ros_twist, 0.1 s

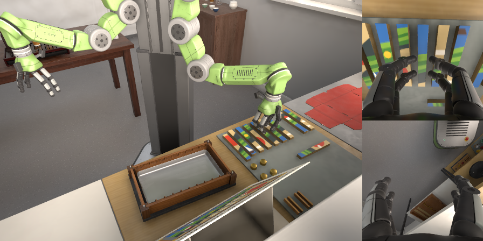R 348 -386 235, 0 0 -100, 0 100 0, 126, tips 18 -74 147, 18 74 147, -18 74 147, -18 -74 147. L 143 532 48, 0 0 -100, -68 74 0, 24, tips 18 20 146, 18 -20 146, -18 -20 146, -18 20 146. Base. Camera 1009 426 721, -75 -24 -61, -28 96 -3

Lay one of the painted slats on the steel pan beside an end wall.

right_twist: {linear: {x: 0.000, y: 0.000, z: 0.000}, angular: {x: 0.00, y: 0.00, z: 0.00}}
right_gripper: {position: 0.126}
right_thumb: {thumb_x: 0.000, thumb_y: 0.000, thumb_z: 0.000}
right_index: {index_x: 0.000, index_y: 0.000, index_z: 0.000}
right_middle: {middle_x: 0.000, middle_y: 0.000, middle_z: 0.000}
right_ring: {ring_x: 0.000, ring_y: 0.000, ring_z: 0.000}
left_twist: {linear: {x: 0.003, y: -0.001, z: -0.030}, angular: {x: 0.00, y: 0.00, z: 0.00}}
left_gripper: {position: 0.024}
left_thumb: {thumb_x: 0.000, thumb_y: 0.000, thumb_z: 0.000}
left_index: {index_x: 0.000, index_y: 0.000, index_z: 0.000}
left_middle: {middle_x: 0.000, middle_y: 0.000, middle_z: 0.000}
left_ring: {ring_x: 0.000, ring_y: 0.000, ring_z: 0.000}
cmd_vel: {linear: {x: 0.000, y: 0.000}, angular: {z: 0.00}}
